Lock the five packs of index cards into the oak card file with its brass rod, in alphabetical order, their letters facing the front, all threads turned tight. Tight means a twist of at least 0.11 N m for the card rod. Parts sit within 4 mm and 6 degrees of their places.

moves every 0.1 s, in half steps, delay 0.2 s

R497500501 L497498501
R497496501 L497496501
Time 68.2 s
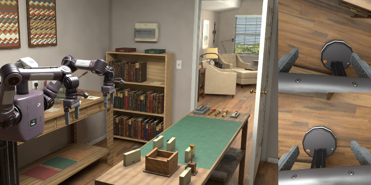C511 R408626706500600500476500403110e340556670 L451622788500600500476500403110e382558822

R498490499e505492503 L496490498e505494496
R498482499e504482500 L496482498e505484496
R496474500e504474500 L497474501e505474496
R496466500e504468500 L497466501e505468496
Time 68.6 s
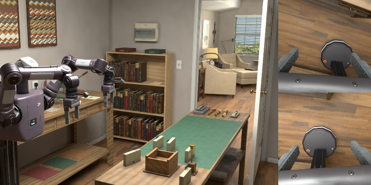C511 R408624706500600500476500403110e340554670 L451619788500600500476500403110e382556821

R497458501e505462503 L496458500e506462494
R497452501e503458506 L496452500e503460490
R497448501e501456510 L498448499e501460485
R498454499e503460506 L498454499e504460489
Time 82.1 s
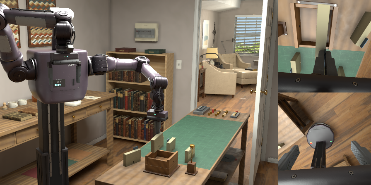C511 R420556611500600500417500445110e345487630 L526646719505600509410500544002e500554779

L498498499
hold
hold
hold
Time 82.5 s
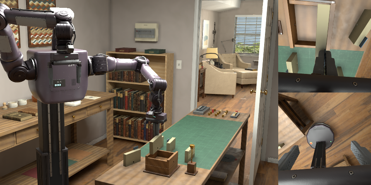C511 R421557611500600500417500445110e345487630 L525648719504599510410499544002e500554778

L495506502498498499500
L493514501
L495516502
L496516500
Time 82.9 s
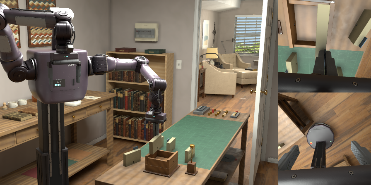C511 R420557611500600500417500445110e345487630 L525649720504599509410500544002e500554779

L495514497
L493514496
L495520502496500500500
L498528508492500502500
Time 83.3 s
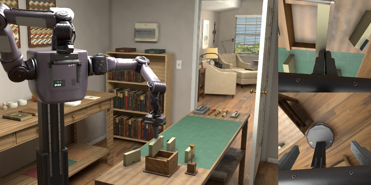C511 R421557611500600500417500445110e345487630 L524653719504599509410500544002e502553777

L499532511488500505500
L500534509488500505500
L498528508491500504500
L497520505496500503513
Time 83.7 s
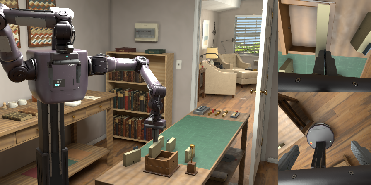C511 R420557611500600500417500445110e345487630 L524660721502600503410500544002e500554779

L496510503
L496502500
hold
hold
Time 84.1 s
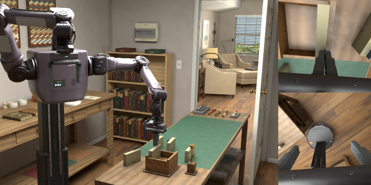C511 R421557611500600500417500445110e345487630 L525664722500600500410500543002e500553779

hold
hold
hold
hold
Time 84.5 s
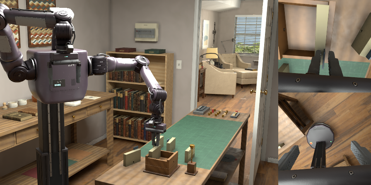C511 R420557611500600500417500445110e345487630 L524664722500600500410500544015e500553779

L497498501
L497494501
L496474503
L499454506
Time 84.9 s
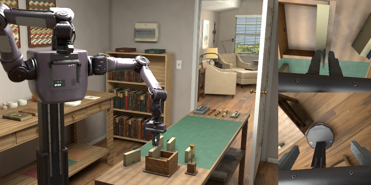C511 R421557611500600500417500445110e345487630 L524664722500600500410500544015e500553779

L509452530500498500500
L519460556500498500509
L530484578500498500500
L537508591
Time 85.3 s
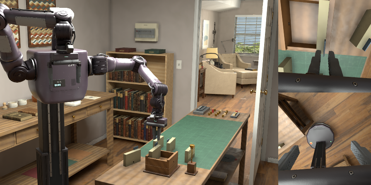C511 R420557611500600500417500445110e345487630 L527655728500600500410500543015e493554786

L540516594500498500500
L540516594
L540516594501498498500e484502512
L537516595501496498500e492504507
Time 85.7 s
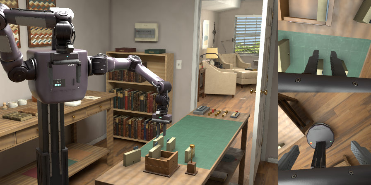C511 R421557611500600500417500445110e346487630 L536657749499600499409500542024e487553792

L538516594
L534518587
L524528561
L511534534
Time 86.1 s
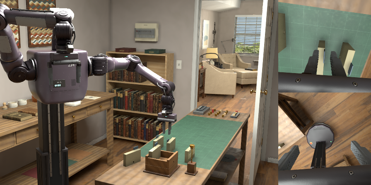C511 R420557611500600500417500445110e345487630 L545662769500600500408500540024e487553792

L504520514
hold
hold
L496498500500498500500
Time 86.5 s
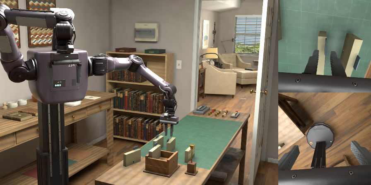C511 R421557611500600500417500445110e345487630 L548667774500600500408500540024e489553790

hold
hold
hold
hold
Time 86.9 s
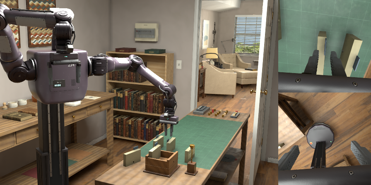C511 R420557611500600500417500445110e345487630 L547667774500600500408500539024e489553790

hold
L496498498
hold
hold
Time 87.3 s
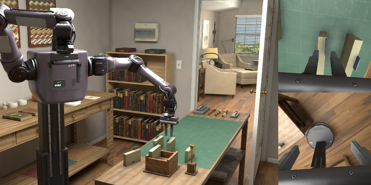C511 R421557611500600500417500445110e345487630 L548667773500600500408500539024e489553790

hold
L496516503
L495532502
L495536502
L496532503501500498476e524494477
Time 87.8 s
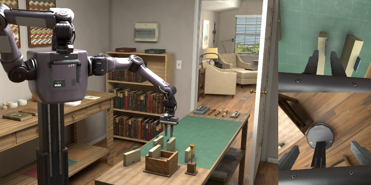C511 R420557611500600500417500445110e345487630 L547670774500600500408500539024e491554788

L495518502
hold
hold
hold
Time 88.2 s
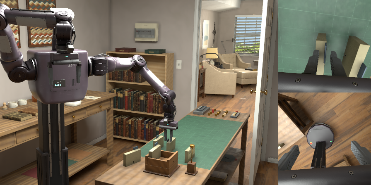C511 R421557611500600500417500445110e345487630 L547676774500600500408500539020e494553786

hold
L498494499
L498470499e493488508
L498442499e481480519
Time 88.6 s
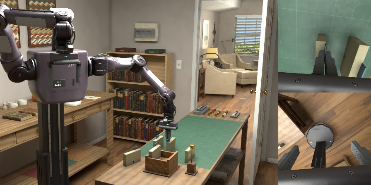C511 R420557611500600500417500445110e345487630 L547676774500600500408500539002e494553786

L495414497
L492396489501500498500
L486396472501502498500
L479408447
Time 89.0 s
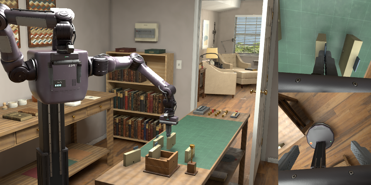C511 R421557611500600500417500445110e345487630 L547661773501600500408500539002e486548792

L472432421496502498500e485500510
L469454399495502497500e494510506
L465474390495502497500e510512494
L461488388496502495500
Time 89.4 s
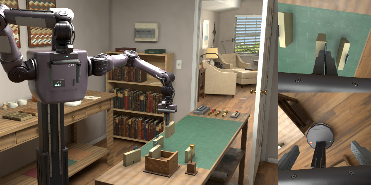C511 R420557611500600500417500445110e346487630 L542643759503600499409503541002e482547795

L458492388
L460490389
L460492389499502497500
L460492389
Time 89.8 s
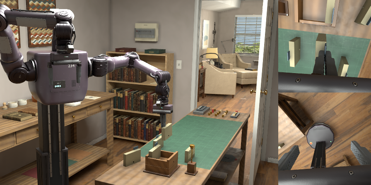C511 R421557611500600500417500445110e346487631 L534641734505600497409506541002e489549790

L460492394505502498500
L462494402512502500500
L471510432515500501500
L482526465517500502500e548506421
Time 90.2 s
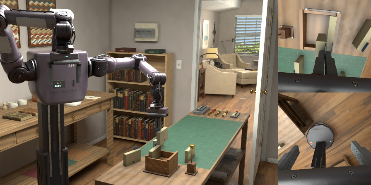C511 R421557611500600500417500445110e346487631 L526639710506600500410506543002e503552775

L491518488511500501500e526500453
Le510500482
hold
L496496503
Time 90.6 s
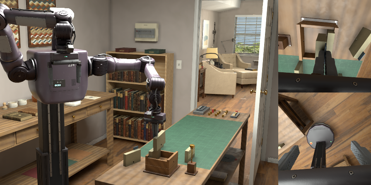C511 R421557610500600500416500445110e345487630 L523644702505599509410500543002e509552765

L497500501
L498514499
L497528501502502501500
L496532503
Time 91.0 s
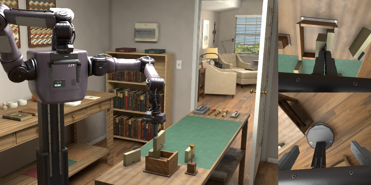C511 R420557611500600500417500445110e345487630 L523644702505599509410501543002e509553764

L495530502
L494524503
L494518503
L494514499
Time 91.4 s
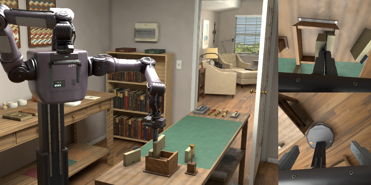C511 R421557611500600500417500445110e345487630 L522652702504599510410500544002e510554762

L494514494
L496518498496500500500
L499522506492500502500
L499524511488500505500
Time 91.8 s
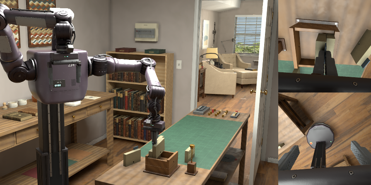C511 R420557611500600500417500445110e345487630 L522656702504599509410500544002e510555762

L499526511488500505500
L498524508494498503500
L497518505497498501513
L496510503
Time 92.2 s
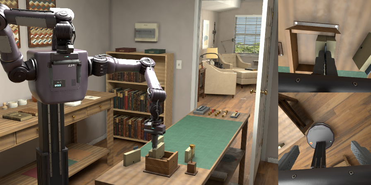C511 R421557611500600500417500445110e345487630 L522662704501600501410500544002e509555765

L497502501500500500500
hold
hold
hold
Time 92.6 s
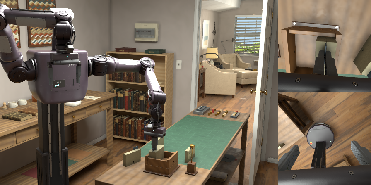C511 R421557611500600500417500445110e345487630 L522664704500600500410500543002e509555765

hold
hold
hold
hold
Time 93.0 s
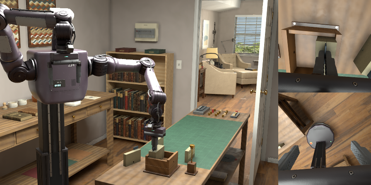C511 R421557611500600500417500445110e345487630 L522664704500600500410500543014e509555765

hold
hold
L497472501
L496448507
L498446538
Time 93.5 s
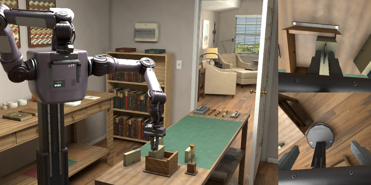C511 R421557611500600500417500445110e345487630 L522662704500600500410500543015e508554766

L500460571500502500509
Re509500500 L502482597e450486571
L504502609e444490570
L505512612
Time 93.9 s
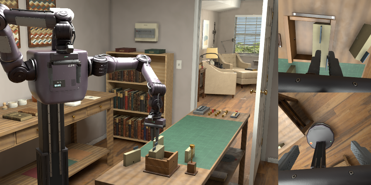C511 R420557611500600500417500445110e345487630 L523654718500600500410500544015e500550780

L504514614500502500500
L503512611
L502510608e447484539
L503510611500502500500
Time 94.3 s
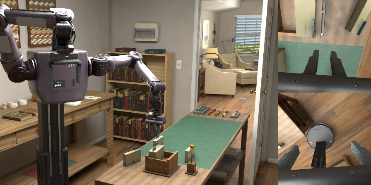C511 R421557611500600500417500445110e346487630 L525657743500600500411500545024e487546792

L504510614
L504510614
L503510611e472490514
L503512611501502498500e478496511
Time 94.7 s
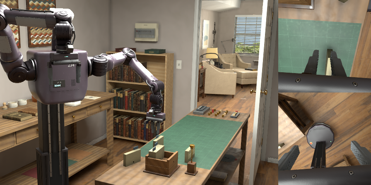C511 R420557611500600500417500445110e346487630 L526659768500600500411500546024e477542798

L503514604e491498504
L500524575e505508498
L499532543
L500520516
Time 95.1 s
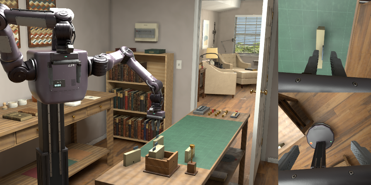C511 R420557611500600500417500445110e346487630 L527664790500600500412500547024e474542799

L500504504
hold
hold
L503508495
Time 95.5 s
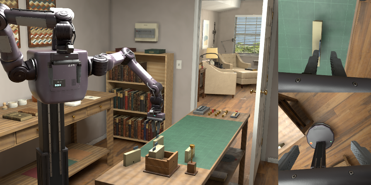C511 R421557611500600500417500445110e346487630 L528667792500600500412500547024e475543799

L512518491500498500500
L512522491
L506526494
L501526498
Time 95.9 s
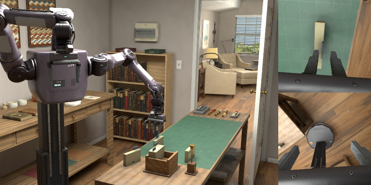C511 R420557611500600500417500445110e346487630 L530670791500600500411500546024e479545797

L498524499500500500476
L495512502
hold
L496498503
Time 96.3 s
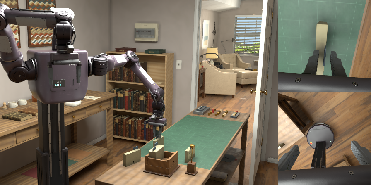C511 R421557611500600500417500445110e345487630 L530675790500600500411500546024e482548795

hold
hold
hold
hold
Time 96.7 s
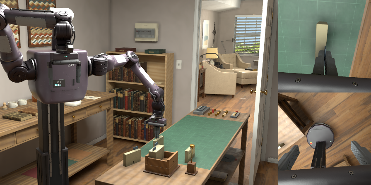C511 R420557611500600500417500445110e346487630 L530675790500600500411500546003e482548795

L497494501
L497470501
L497440501501500498500
L496410495e460466519
L496394486501498498500e453464520
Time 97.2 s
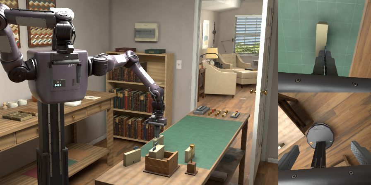C511 R421557611500600500417500445110e346487630 L530671791500600500411500546002e479544797

L497396464e461466513
L499406440497500496500
L501426414493500496500
L503448394491498495500
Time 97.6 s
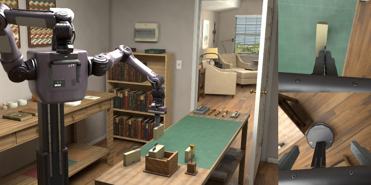C511 R420557611500600500417500445110e346487630 L530649785502600501411501545002e469536801

L502468383491498495500e515512497
L500478379491500495500e530522491
L500482379492500493500e540526485
L500482379494498494500
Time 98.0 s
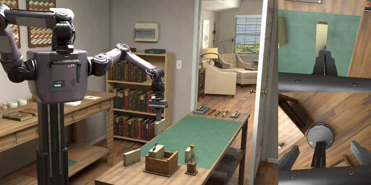C511 R421557611500600500417500445110e346487630 L531639761505600495410507544002e472538800

L497482380496498495500
L498482378495500497500
L499482381495500497500
L499484385499500497500
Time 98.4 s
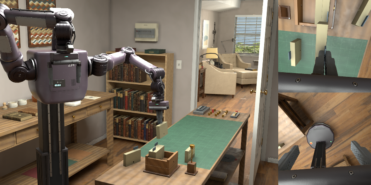C511 R420557611500600500417500445110e346487630 L531636734509599492410512543002e484542794

L499502406511500501500
L496522432519500506500
L495536463523500508500
L495542488522500505500
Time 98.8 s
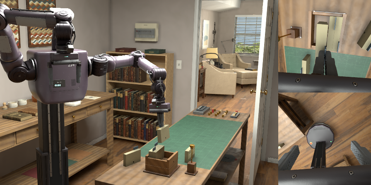C511 R420557611500600500417500445110e345487630 L532635711509600496410510543002e502549777

L495526502514500503500
L494504503
hold
hold
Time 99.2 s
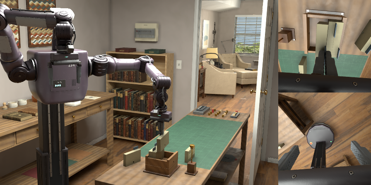C511 R421557611500600500417500445110e345487630 L531643707504599509410500544002e507552768

L497516501
L498532499
L497534501
L497530501
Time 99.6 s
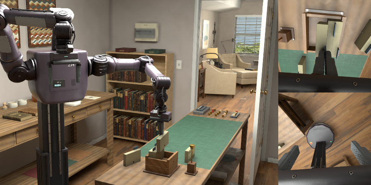C511 R420557611500600500417500445110e345487630 L531645708505599509410500544002e508553767

L495524502
L495516502
L494514499
L493514496
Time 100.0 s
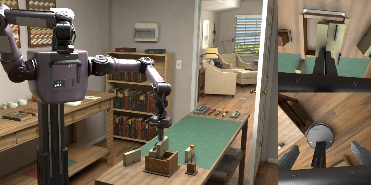C511 R421557611500600500417500445110e345487630 L531652708504599509410500544002e508554766

L496518500497498501500
L499524506494498503500
L500530512488500505500
L500530512488500505500
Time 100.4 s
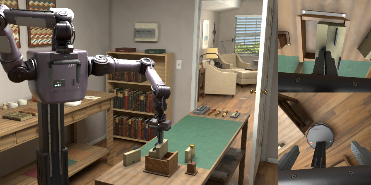C511 R420557611500600500417500445110e345487630 L530656707504600508410500543002e508555766

L498526508492500502500
L495520504496500503513
L495510502
hold
